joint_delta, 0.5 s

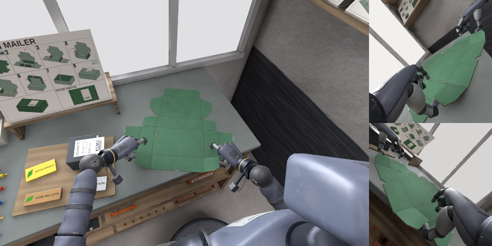R joints -16 14 -25 135 -5 -50 11, 414 -72 48, 43 16 -89, 83 32 46, 40, tips 14 9 116, 15 85 117, 6 44 74, -10 40 66, -21 39 60. L joints 10 50 -15 97 103 -49 -62, 516 248 48, 25 -38 -89, -48 75 -46, 40, tips 14 -9 116, 15 -84 116, 6 -44 74, -10 -40 66, -21 -40 60. Torso joints 641. Base. Camera 93 216 810, 55 -21 -81, -27 -96 7

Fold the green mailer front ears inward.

R578481445512489417516499t509501499i500500500m500500501r500500500l500500500 L518513482569471508579497t508497499i500500500m500500500r500500500l500500500 B500500500
